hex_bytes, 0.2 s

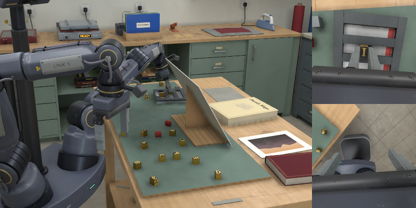R -113 460 963, 0 100 0, -43 0 -90, 110. L 73 669 1971, 33 94 4, 11 0 -99, 17. Base. Camera 1587, 0 36 93, 100 0 0

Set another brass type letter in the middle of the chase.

80080080080080080000080380283180C784808FF9800800800
